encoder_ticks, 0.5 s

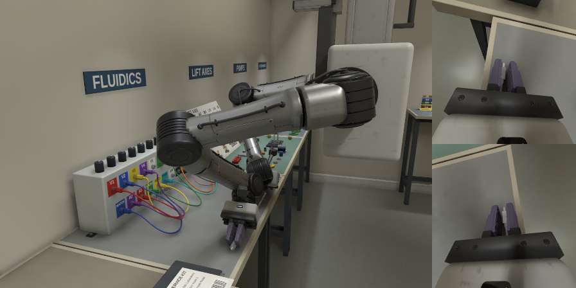R joints 84 6 -138 117 85 -99 27, 290 -182 29, -1 -82 -58, -100 1 0, 13. L joints 80 20 -135 121 74 -107 23, 293 242 28, -1 82 -57, 100 1 0, 13. Torso joints 409. Base. Camera 52 976 494, 35 -90 -25, -93 -36 -2
3006,2121,474,3377,3020,920,2360,13,2960,2281,510,3426,2893,831,2311,13,409,0,0,2048

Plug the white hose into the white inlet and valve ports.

3201,2132,500,3484,2913,921,2106,0,3144,2278,501,3583,2793,821,2115,0,409,0,0,2048
